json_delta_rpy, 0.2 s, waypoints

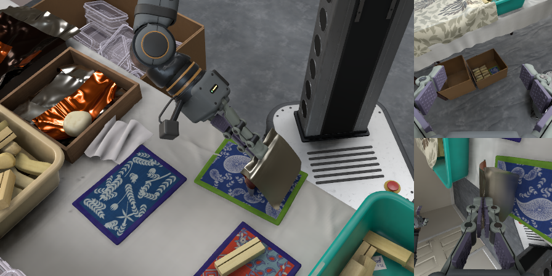R 367 -364 831, 50 65 -57, -35 -45 -82, 1. L 478 321 909, 40 -80 -44, -91 -39 -12, 106. Camera 801 -468 1443, -61 4 -79, 10 99 -3

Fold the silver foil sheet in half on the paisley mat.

{"right": {"position": {"x": -24.4, "y": -29.9, "z": -28.5}, "rotation": {"roll": -0.3, "pitch": 0.3, "yaw": -0.1}, "grip": 0.00}, "left": {"position": {"x": -0.2, "y": 0.7, "z": -0.2}, "rotation": {"roll": 0.1, "pitch": 0.0, "yaw": 0.0}}}
